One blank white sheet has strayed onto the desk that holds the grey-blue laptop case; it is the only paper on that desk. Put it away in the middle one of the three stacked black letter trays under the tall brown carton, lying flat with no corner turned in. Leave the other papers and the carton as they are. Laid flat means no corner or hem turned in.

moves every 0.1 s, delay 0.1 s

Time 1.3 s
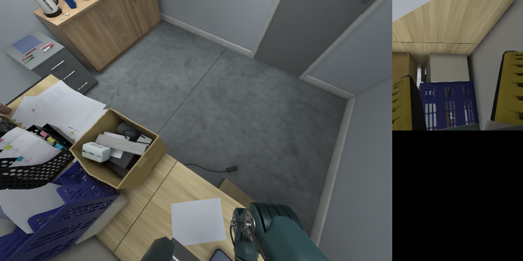C568 R484668158431569520482510402092e541628218

hold
B495500500
B484500501
B468500501
B455500501
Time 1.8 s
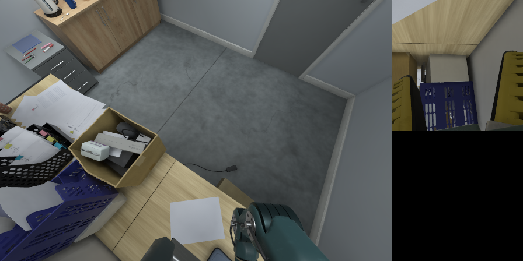C568 R484668158431569520482510402092e540628219

B447499502
B445499502
B448500502
B456501501
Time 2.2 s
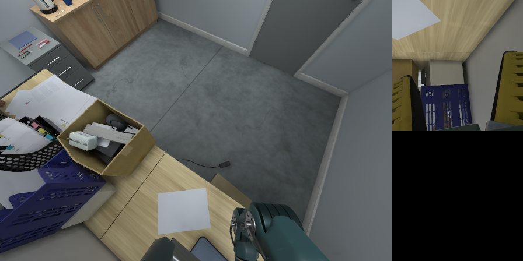C568 R484668158431570520482510402092e538628220

B468500501
B484499501
hold
hold
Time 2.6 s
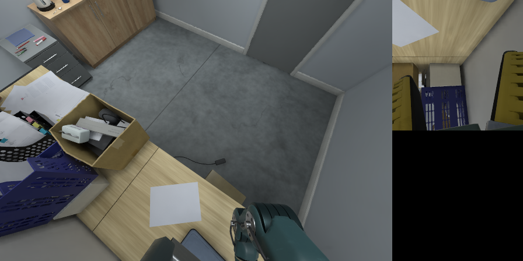C568 R485668158431569520482510402092e541628218

hold
hold
hold
R500500501499501500500
R497503505493507500500
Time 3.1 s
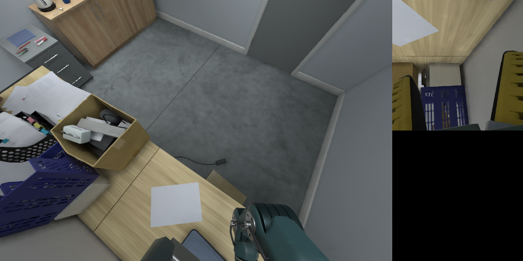C568 R484668158431569520482510402092e541628218

R493505510487515500500
R491507515481522500500
R490508517477526500500
R491508519476528501500
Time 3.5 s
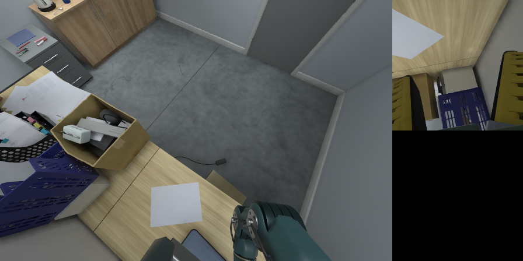C568 R482670162435573521462492408092e542628220

R492507518475530501500
R493507519476531501500
R493507518477531501500
R494506518477531502500
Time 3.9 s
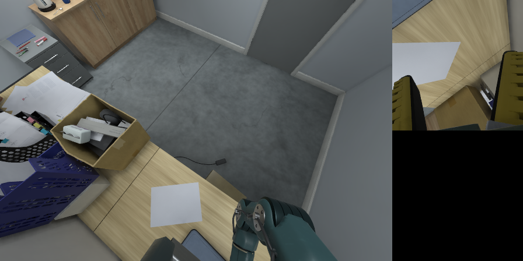C568 R478674171444581519424460450092e546627225

R495504517477531502500
R496504517477531502500
R497503516478532502500
R498503517478533501500
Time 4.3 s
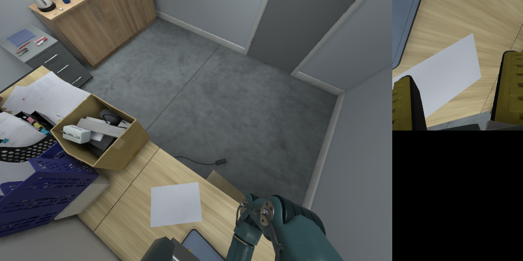C568 R476676178450585515414449500092e550626228

R498502516478533501500
R499502516479533501500
R499501515479533501500
R499499514479534502500
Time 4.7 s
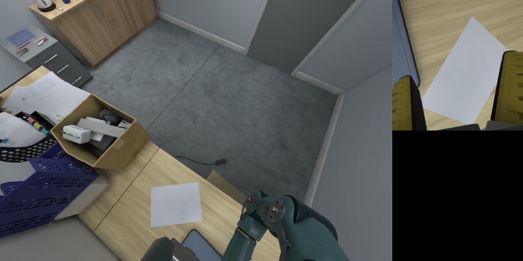C568 R475677185455589510430458557092e555625230

R499499514479534502500
R500499513479534501500
R501498513479534500500
R500497513480534501500
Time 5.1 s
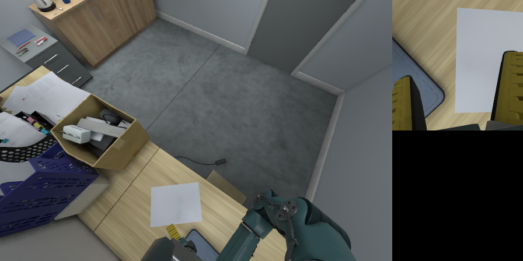C568 R475677192457590504472483594092e561623231

R500496513480534501500
R501495513479534501500
R501495512479534501500
R501495512479533500500
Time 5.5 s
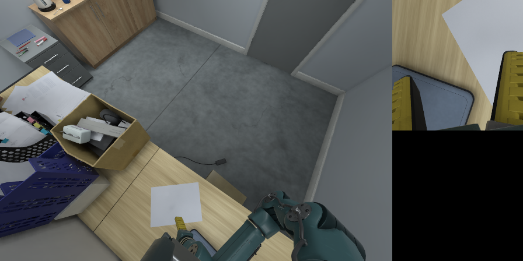C568 R475675197456590497524514596092e568621230

R500493511479533500500
R501493511479534500500
R501492511479534500500
R501491511479533500500
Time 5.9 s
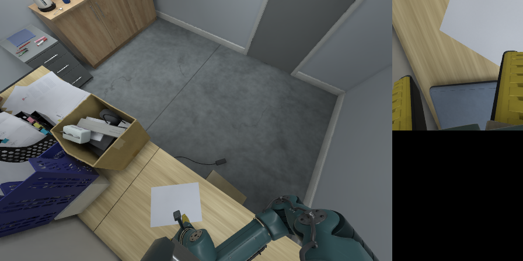C568 R475672202453588492566541562092e574619227

R501491511479533501500
R501491511478533501500
R501490511478532501500
R501489511478532501500
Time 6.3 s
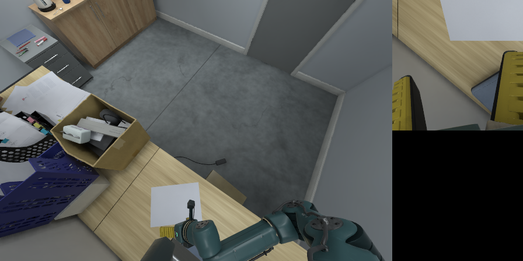C568 R476668207447584488584554506092e581617223

R501489512477532500500
R501488512477531501500
R501487511477531502500
R502487511476530501500
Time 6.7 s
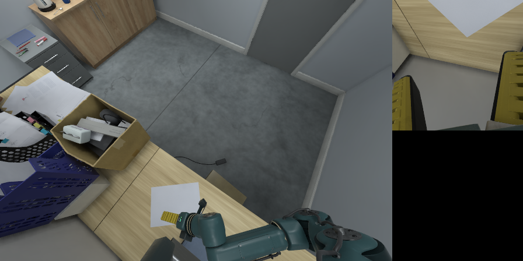C568 R476663212440579487572546448092e586614217

R501486512476530502500
R501486512476530502500
R502487512477528502500
R501488509481523503500
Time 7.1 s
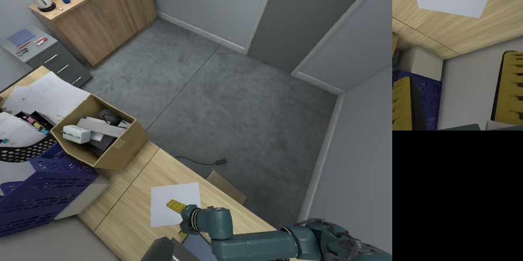C568 R477657218432573489537520409092e590611211

R501492507487516502500
R500496504493508501500
hold
hold
